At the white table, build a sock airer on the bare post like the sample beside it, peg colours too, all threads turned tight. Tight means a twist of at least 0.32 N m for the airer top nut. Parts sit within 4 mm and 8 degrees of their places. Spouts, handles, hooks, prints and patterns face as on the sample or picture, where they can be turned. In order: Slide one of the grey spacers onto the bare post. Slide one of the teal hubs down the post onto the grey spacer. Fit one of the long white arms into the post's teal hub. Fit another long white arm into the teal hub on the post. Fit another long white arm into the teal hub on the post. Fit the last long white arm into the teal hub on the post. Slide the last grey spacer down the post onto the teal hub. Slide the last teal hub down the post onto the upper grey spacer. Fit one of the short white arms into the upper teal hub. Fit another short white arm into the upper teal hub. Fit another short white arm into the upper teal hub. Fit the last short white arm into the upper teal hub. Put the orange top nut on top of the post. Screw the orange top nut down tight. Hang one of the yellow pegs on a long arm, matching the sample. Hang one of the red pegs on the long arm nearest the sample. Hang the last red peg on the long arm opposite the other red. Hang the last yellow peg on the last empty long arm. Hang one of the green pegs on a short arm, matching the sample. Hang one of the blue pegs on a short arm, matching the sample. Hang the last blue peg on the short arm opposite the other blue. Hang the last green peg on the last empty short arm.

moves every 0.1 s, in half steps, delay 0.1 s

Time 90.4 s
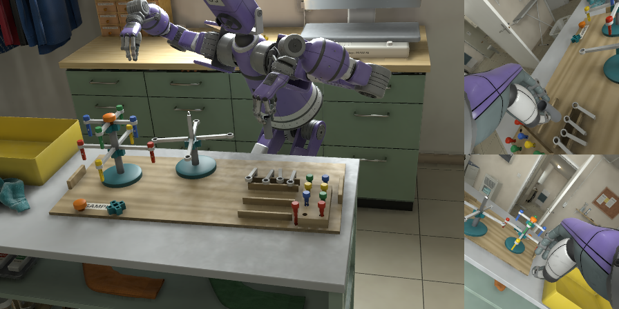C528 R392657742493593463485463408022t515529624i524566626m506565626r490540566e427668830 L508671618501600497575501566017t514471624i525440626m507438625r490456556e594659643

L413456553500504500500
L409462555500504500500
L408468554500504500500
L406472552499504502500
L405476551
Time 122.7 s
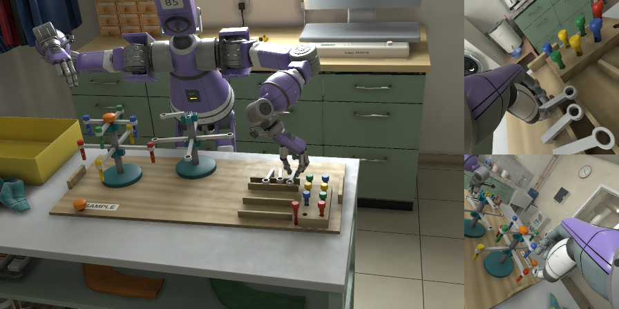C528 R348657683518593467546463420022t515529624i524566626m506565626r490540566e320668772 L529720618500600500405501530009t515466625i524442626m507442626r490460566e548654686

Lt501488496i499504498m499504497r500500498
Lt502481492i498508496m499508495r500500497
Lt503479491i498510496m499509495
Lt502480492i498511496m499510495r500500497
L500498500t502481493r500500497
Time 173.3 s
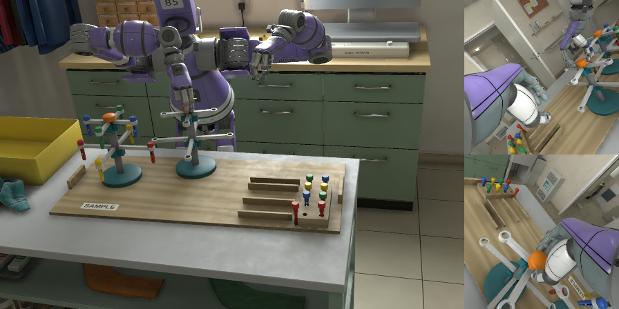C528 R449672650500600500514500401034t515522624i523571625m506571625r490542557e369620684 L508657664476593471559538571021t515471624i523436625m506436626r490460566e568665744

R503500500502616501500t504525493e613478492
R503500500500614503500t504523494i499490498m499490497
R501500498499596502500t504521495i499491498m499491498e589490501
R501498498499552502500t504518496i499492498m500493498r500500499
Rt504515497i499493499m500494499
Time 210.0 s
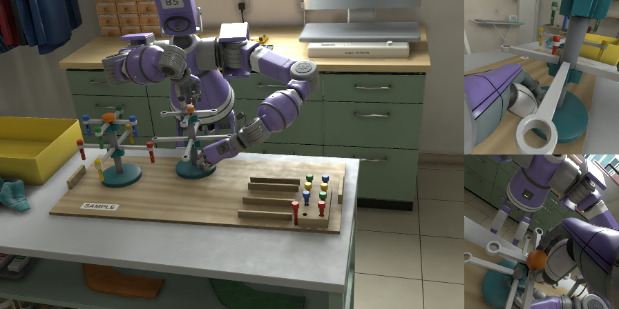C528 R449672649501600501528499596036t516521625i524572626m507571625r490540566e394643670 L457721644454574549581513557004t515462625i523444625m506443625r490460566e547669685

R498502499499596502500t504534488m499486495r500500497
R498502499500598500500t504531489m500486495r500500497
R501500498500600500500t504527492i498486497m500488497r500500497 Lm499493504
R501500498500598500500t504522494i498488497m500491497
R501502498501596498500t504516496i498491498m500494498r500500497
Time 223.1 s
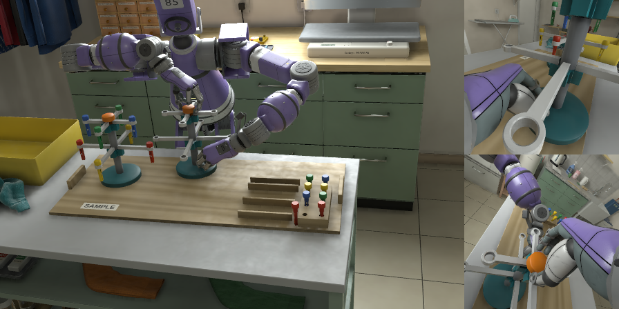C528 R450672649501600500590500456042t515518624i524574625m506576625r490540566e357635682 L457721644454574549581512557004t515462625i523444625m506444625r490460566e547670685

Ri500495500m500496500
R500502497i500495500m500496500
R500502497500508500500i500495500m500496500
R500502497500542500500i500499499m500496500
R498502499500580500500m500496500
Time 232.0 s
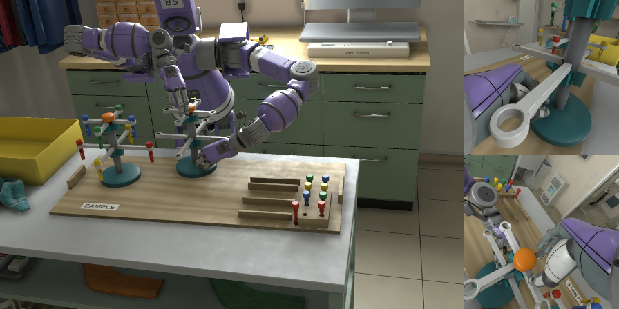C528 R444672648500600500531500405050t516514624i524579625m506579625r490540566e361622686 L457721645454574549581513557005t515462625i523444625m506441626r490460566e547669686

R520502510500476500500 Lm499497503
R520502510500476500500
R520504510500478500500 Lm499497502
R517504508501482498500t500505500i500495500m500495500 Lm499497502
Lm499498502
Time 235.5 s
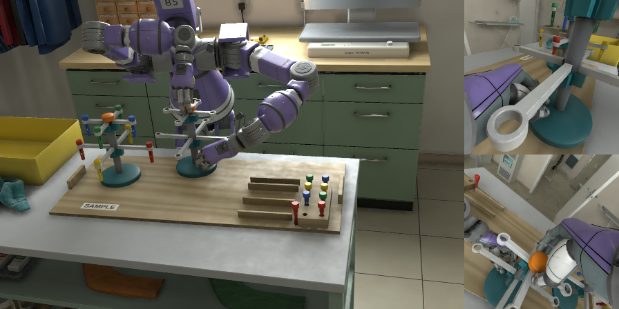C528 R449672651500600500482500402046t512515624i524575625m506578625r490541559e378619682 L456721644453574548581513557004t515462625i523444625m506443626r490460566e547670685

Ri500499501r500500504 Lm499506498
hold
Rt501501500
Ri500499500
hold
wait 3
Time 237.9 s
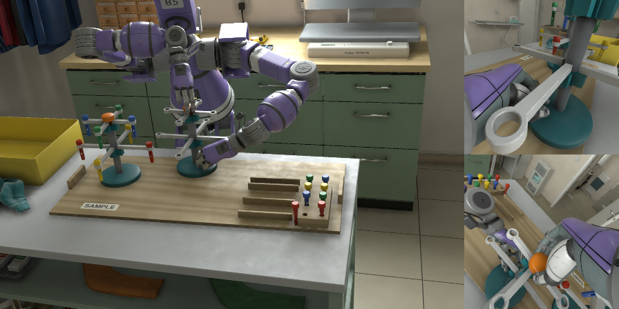C528 R450672651501600500501500400031t507521624i525565625m507569626r490540564e371623681 L456721644453574548581513557003t515462625i523444625m506444625r490460566e547670685

Rt517543483m498476489r500500497
R496500499500506500500t521542483i495480492
Rt522542482m497476489r500500497
hold
Rt517533490i496484494m499481492
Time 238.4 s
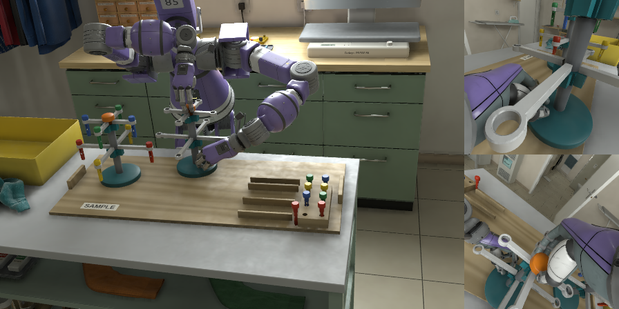C528 R450672651500600499482499402030t505522623i525564625m507569625r490540559e379620681 L456721644453574548581513557004t515462625i523444625m506444625r490460566e547670685

R497500498t506512498i499494498m500493498r500500501
Rt499500500i501500500m501500500
Rt499499500i500501500m500501500
Rt499499500i499502500m500502500
Rt500499500i499502500m500502500 Lm500503500
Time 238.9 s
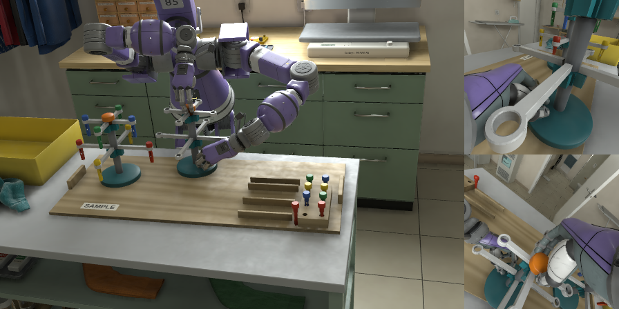C528 R450672651500600499481499402034t504519623i526566626m508571626r490540560e379620681 L456721644453574548581513557003t515462625i523444625m506444625r490460566e547670685

Rt502496500i499507500m499505500r500500501
Rt506494500i499511499m499507499r500500503
Rt508497501i498511500m499505500r500500505 Lm499503501
Rt507500501i499505500m500501500
Rt505502501m500499500r500500503 Lm498502501
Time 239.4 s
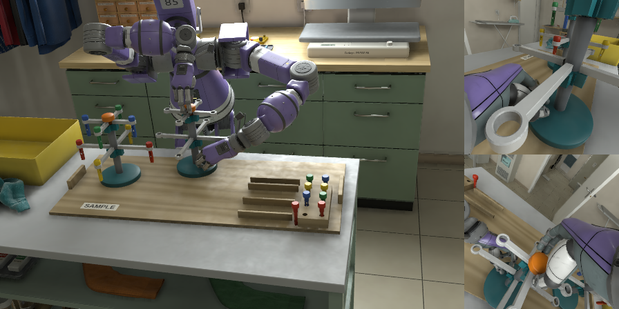C528 R450672651500600499481499402049t510515624i524578625m507578625r490540564e379620681 L457721644454574548581513558003t515462625i523444625m507444625r490460566e547670685

Ri500498500
Rt502501500
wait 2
R500500497502468501500e469506505 Lm499501500
R500500497502434501500
R500500497500416500500
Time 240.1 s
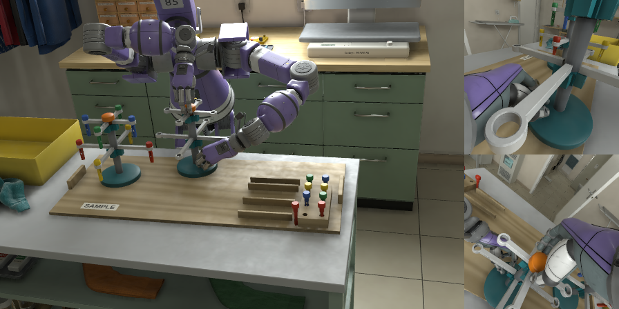C528 R450672651500600500488500401045t514517624i524577625m507577625r490540566e377620681 L457721644453574548581513558003t515462625i523444625m506444625r490460566e547670685

R501500498501420498500t501503500i500497500m500497500e432540504 Lm499501501
R504502498501450498500t501505500i500495500m500495500
R507504498500480500500t500505500i500495500m500495500
Rt500499500i500495500m500495500
Rt500499500i500495500m500495500
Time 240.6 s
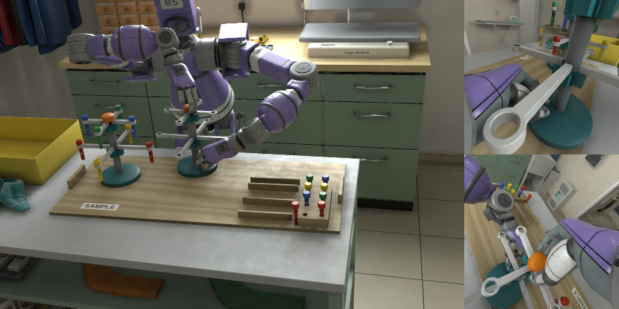C528 R450672651500600500539500408039t515518624i524573625m507573625r490540566e365627682 L456721644454574548581513558003t515462625i523444625m506444625r490460566e547670686

Ri500495500m500495500 Lm500500502
R502502497i500495500m500495500
Ri500495500m499500500
R501502498500504500500i500494500m500501500
R501502498500530500500t501511499i499496499m500495498
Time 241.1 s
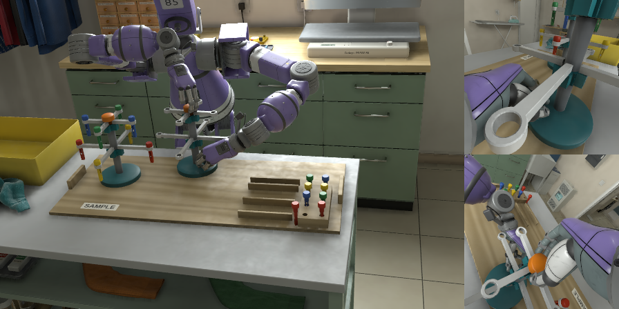C528 R451672651500600500539500408036t514516625i524566626m506568626r490540566e365627681 L457721644454574548581513558003t515462625i523444625m507444625r490460566e547670685

R501502498500560500500t503527494i498489496m500487495r500500498 Lm499499502
R501502498500574500500t504537489i497484494m499482493r500500497e563460499
R500502497500574500500t507535489
R497500498500548500500t513537487i497483493m498479491r500500497
R496500499500522500500t518541485i497482493m498476490r500500497
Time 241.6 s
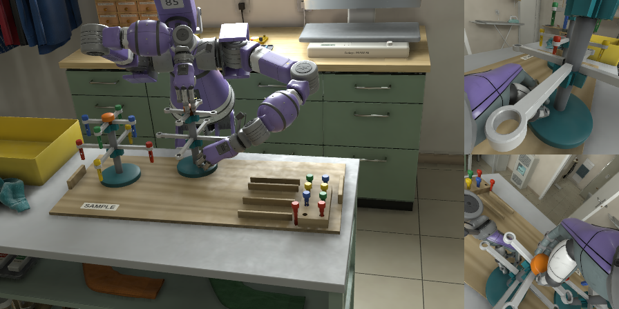C528 R452672651500600500489500401030t503521623i524563625m507569626r490540563e377621681 L457721644453574548581513558004t515462625i523444625m507443625r490460566e547669686

Rt521542483i496482492m498475488
Rt522542483r500500497
Rt517533491i497486495m499480492
Rt506512499i500494499m500493498r500500501 Lm498500502
Rt499500500i501500500m501500500
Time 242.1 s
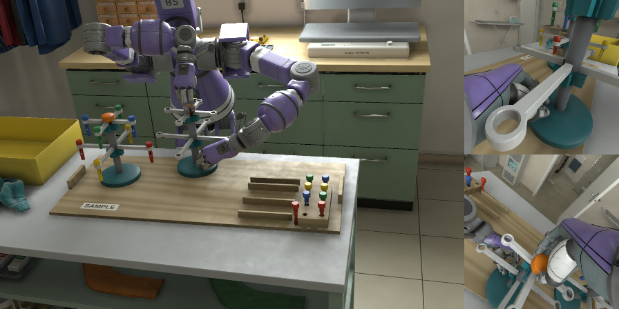C528 R451672651501600499486499401030t504521623i524563625m507569626r490540559e379620681 L457721644453574548581513558004t515462625i523444625m507444625r490460566e547670686

Rt499499500i500501500m500501500
R497502498t499498500m499501500 Lm499499502
Rt500498499i499501499m499501499
Rt502495500i499507500m499504500r500500501
Rt507495501i500513500m500508500r500500503
Rt509498501i499514500m500506500r500500504
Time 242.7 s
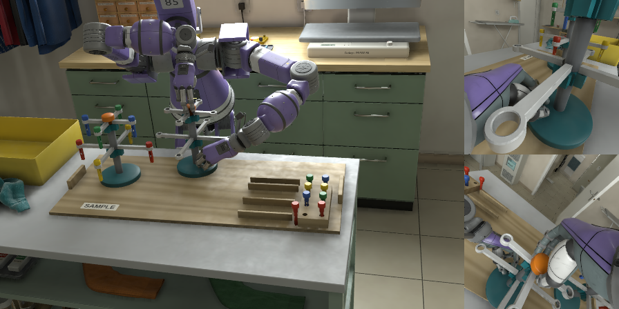C528 R451672651500600499485499401037t503518623i525567625m506573626r490540561e379620681 L457721644453574548581513557003t515462625i523444625m506444625r490460566e547670686

Rt508500501i499507500m500502499
Rt505502500i499501500r500500502
Rt503501500
Rt502501500m500499500r500500501 Lm500498502
hold
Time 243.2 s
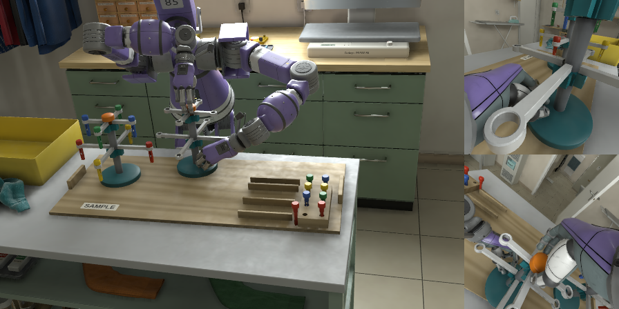C528 R451672651500600500485500401046t514516624i524577625m506577625r490540565e379620681 L457721644454574548581513558003t515462625i523444625m506444625r490460566e547669686

hold
R488486493 L508502499t500505499i500495500m499492501
R471474486499498502500 L512480494t500509499i500491500m499487501
R445466477497494500500 L518460483t500509500m498487500e504476501
R422466474494490501500 L522448474m500495499e503474500
R403470476493486500500 L525448469498500499500m501501499e501474498
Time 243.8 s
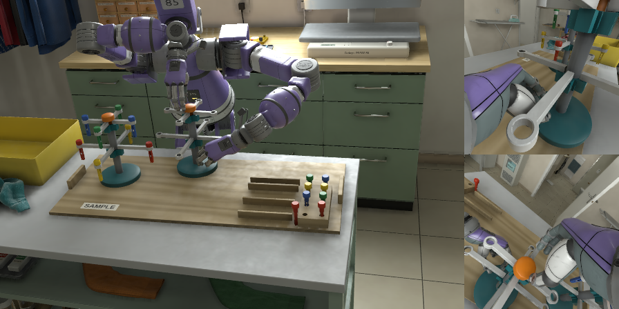C528 R443667648500600498487498401046t515516624i524577625m506577625r490540566e373619683 L460716642454574549581512558022t515470624i523436625m505431626r490460566e548667686

R395474477492484501500 L527448470494498498500m501504499
R392478484490482503500 L536440472484492495500
R389480495487478500500e390536568 L545430476475488494500
R387482511486474499500e386542587 L553424492470484490500
R389484525484472498500e388554601 L558424509468482489500
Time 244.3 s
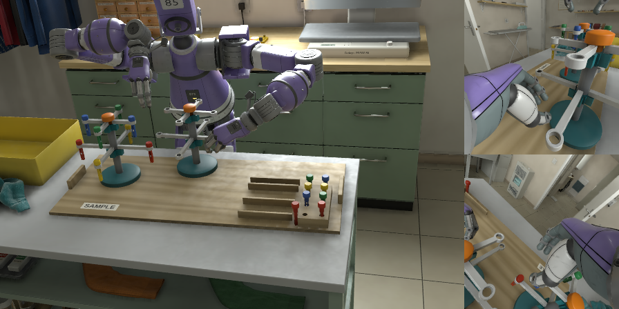C528 R416661643501599489504489401046t515516624i524577625m506577625r490540566e346626695 L469701635455582536578516561022t515472625i524435625m506435625r490460566e551660690

R393486540482470497500e397564615 L564426528468482489500
R397490551482468497500 L566428539470484490500
R402492562482466497500 L563432549473484490500
R404496568482466497500 L562434554476484489500
R408498574484470495500 L559436559476484489500
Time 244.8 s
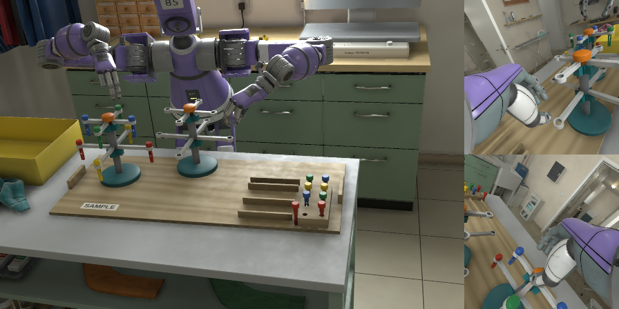C528 R389657655509596474532472409046t515516624i524577625m506577625r490540566e320643726 L486682642460592505569527567022t515472625i524435625m506435625r490460566e563655712

R412498574488474493500 L557436557474482488500
R416498572492480494500 L554436558472480487500
R423500567495486496500 L553436557475482487500
R437502555 L552440554480484490500
R456500539 L550444550486488492500e498530546
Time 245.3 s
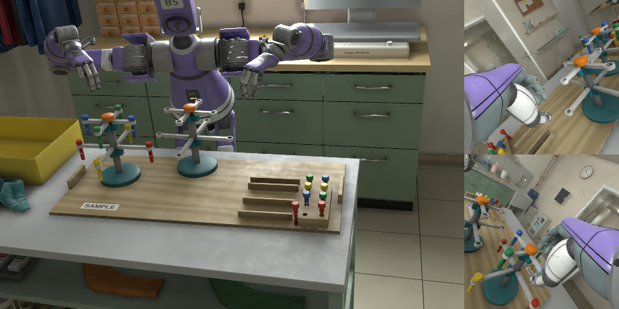C528 R368657673519592467546462420046t515516624i524577625m506577625r490540566e317661760 L500665656472593477561536571022t515472625i524435625m506435625r490460566e568661736

R477500520 L539458539e500522527
L527470527e499508514
L515484514501500498500e500496507
R501500498500500500500
hold
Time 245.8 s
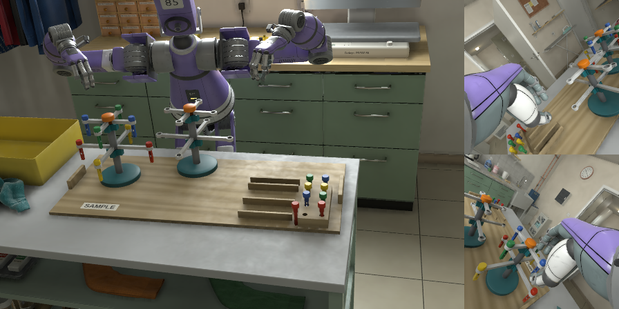C528 R364657677519593467546462420046t515516624i524577625m506577625r490540566e318664766 L508657664476593471559537571022t515472625i524435625m506435625r490460566e568665744

hold
hold
hold
R499500502
R497498500
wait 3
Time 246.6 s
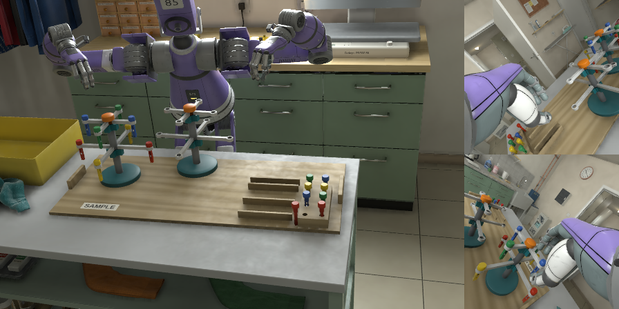C528 R363657677519593467546462420046t515516624i524577625m506577625r490540566e318665766 L508657664476593471559537572022t515472625i524435625m506435625r490460566e568665744

hold
B500502498
B499506495
B498510491
B497513487
B497516485
B497519482
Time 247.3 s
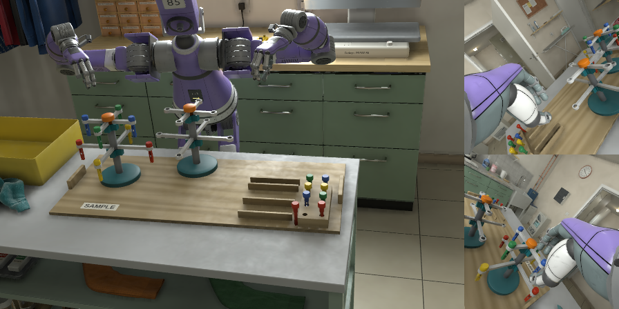C528 R365657679518593467544462419046t515516624i524577625m506577625r490540566e322665769 L509657663476593472561537570022t515472625i524435625m506435625r490460566e571665741

L500500500 B497523479
R503500500 B496525477
B495528474
B495530472
B495532470
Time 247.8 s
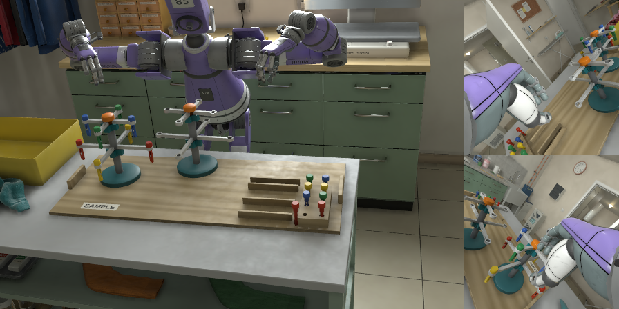C528 R371657686515593466538462415046t515516624i524577625m506577625r490540566e335665779 L514657659474593474566537565022t515472625i524435625m506435625r490460566e581665732

B495534468
B495537465
B494538464
B494540463
B494540463
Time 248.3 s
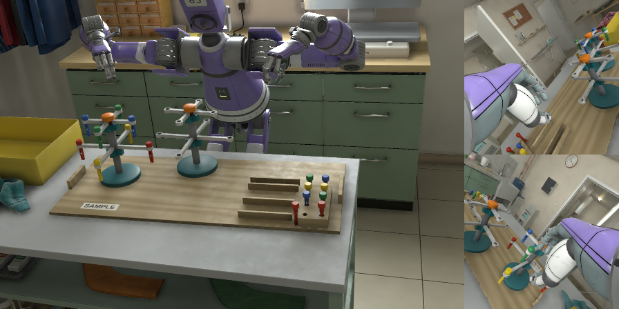C528 R381657696511593464527462412046t515516624i524577625m506577625r490540566e356665793 L519657652471593477573537557022t515472625i524435625m506435625r490460566e595665717

B494540462
B494541461
B494541461
B494541462
B493542461
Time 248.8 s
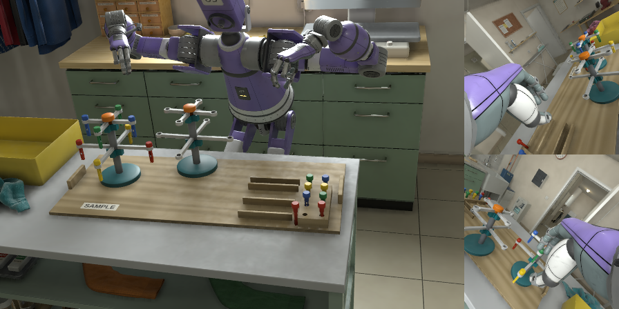C528 R394657705506593463515462409046t515516624i524577625m506577625r490540566e382665805 L525657643468593482580537546022t515472625i524435625m506435625r490460566e609665697

B494541463
B494539463
B494538464
B494537465
B494536466
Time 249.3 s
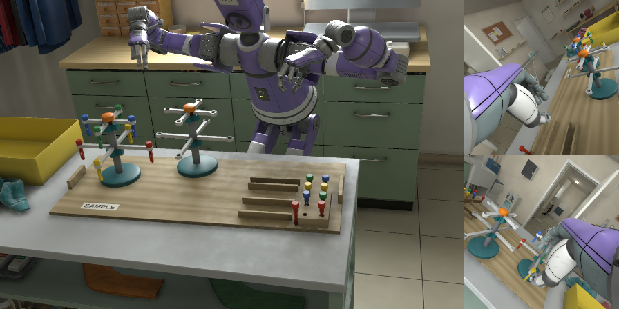C528 R408657713501593462503462407046t515516624i524577625m506577625r490540566e410665813 L529657633466593486586537535022t515472625i524435625m506435625r490460566e619665676

B495534469
B495531471
B496529473
B496526475
B496524478
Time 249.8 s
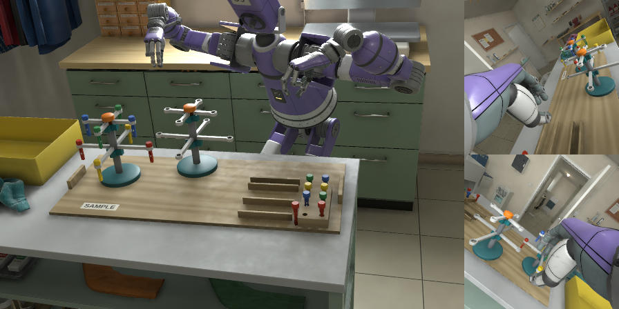C528 R420657718497593462492462408046t515516624i524577625m506577625r490540566e433665817 L532657625464593490589537525022t515472625i524435625m506435625r490460566e626665657

B496521480
B497518483
B498515486
B498511490
B498507493
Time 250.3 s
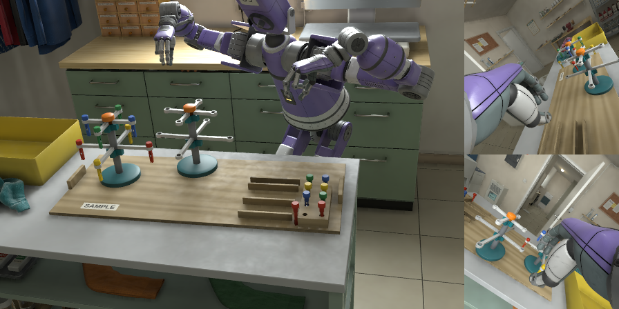C528 R428657720494593463486462408046t515516624i524577625m506577625r490540566e448665819 L533657620464593492591537519022t515472625i524435625m506435625r490460566e629665645

B499504496
hold
hold
hold
hold
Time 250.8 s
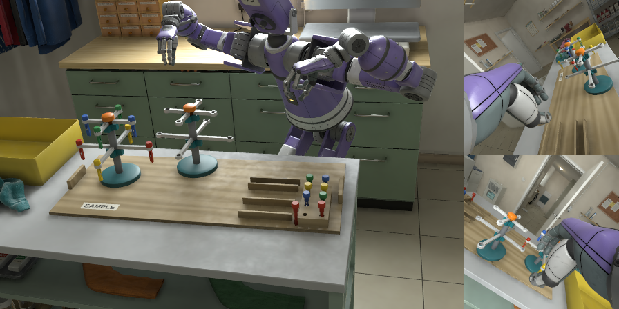C528 R429657721494593463485462409046t515516624i524577625m506577625r490540566e451665819 L533657619463593493591537518022t515472625i524435625m506435625r490460566e630665643

hold
hold
L504514488498506496500t500502500i500498500m500498500
L509530474496514492500i500497500
L515546459491520488500m500498500
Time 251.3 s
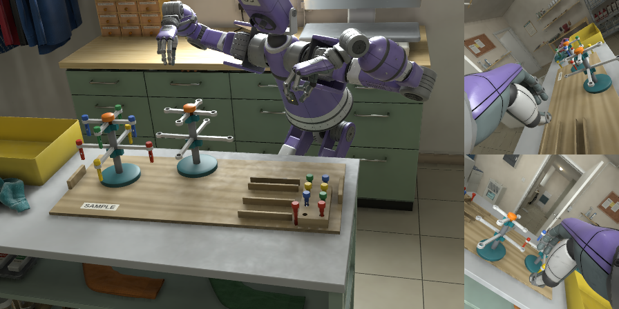C528 R429657721494593463485462409046t515516624i524577625m506577625r490540566e451665819 L534658618465593493592536515024t515473625i524434625m506434625r490460566e630665643

L519556452488524486500
L521562446486528485500
L522566444486532485500
L522564444484532485500
L521562446482530487500
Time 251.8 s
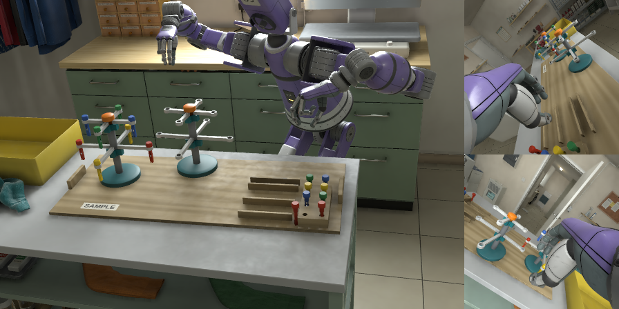C528 R429657721494593463485462409046t515516624i524577625m506577625r490540566e451665819 L539674605475596491596524488027t515474625i524432625m506432625r490460566e629664642

L521564446481530488500
L521566446481532488500
L522568447480532490500
L522572447480532490500
L521572451479532492500
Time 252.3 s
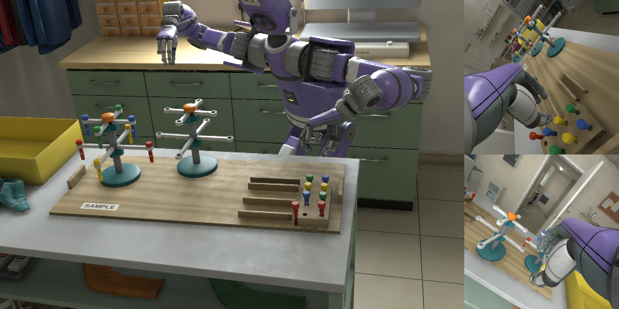C528 R429657721494593463485462409046t515516624i524577625m506577625r490540566e451665819 L545691590480596482590511459027t515474625i524432625m506432625r490460566e625662637

L518570459480530493500
L513556472484524495500
L508542483487518498500
L502522494493510500500
hold
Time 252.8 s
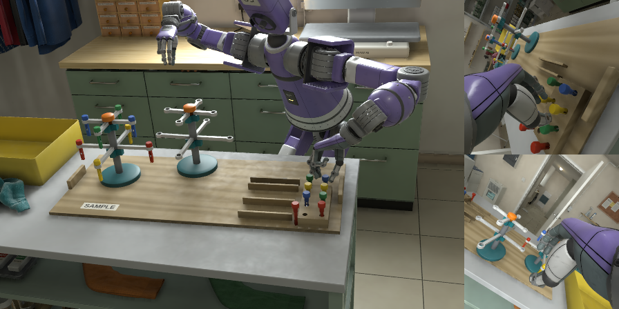C528 R429657721494593463485462409046t515516624i524577625m506577625r490540566e451665819 L549706582479594473579500439027t515474625i524432625m506432625r490460566e622661634

L500500500
L500500500
L500502500
L500516500
L501530498
L501528498501500498500
L500514500t500496500i500502500m500502500
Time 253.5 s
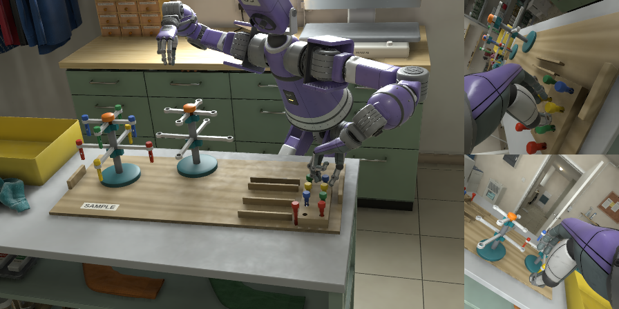C528 R429657721494593463485462409046t515516624i524577625m506577625r490540566e451665819 L549709582479594473579500439027t515474625i524432625m506432625r490460566e622661633

L500506500500500500500t500494500i500504500m500504500
Lt500494500i500504500m500504500
Lt500495500i500504500m500504500
Lt500495500i500504500m500504500
Lt500500499i500499500m500504500
